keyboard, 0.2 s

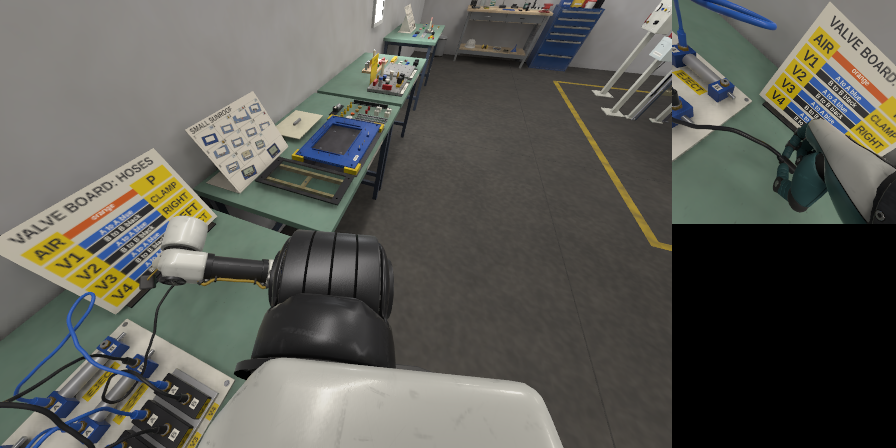R -416 575 295, 1 100 -5, -97 2 25, 1, tips 18 35 106, 18 57 108, 6 45 63, -10 41 57, -22 41 51. Base. Head -85 49. Camera 680, 0 76 66, 100 0 0

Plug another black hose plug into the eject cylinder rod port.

> a33 r17 s17 k11 q3 x1 thumb 1 5 -3 index 1 -4 -3 ring 1 1 -1
